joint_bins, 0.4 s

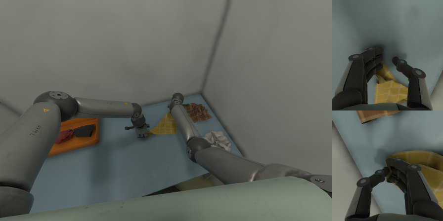R joints 33 -13 0 52 28 -62 158, 714 -142 834, 35 0 -94, -94 0 -35, 0, tips 0 -4 143, 23 6 145, 0 13 147, -23 6 145. L joints 79 15 -124 80 -48 -18 -25, 562 106 822, 24 4 -97, 97 -2 24, 20, tips 0 20 145, 23 -18 147, 0 -18 147, -23 -18 146. Torso joints 870. Base. Head -7 52. Camera 131 -8 1590, 61 -7 -79, -12 -99 0

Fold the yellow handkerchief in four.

128 128 128 128 128 128 128 62 128 115 130 128 136 129 128 137 129 128 136 129 128 128 128 128 128 128 128 41 128 128 128 128 128 128 128 128 128 128 128 128 128 128 128 128 128 128
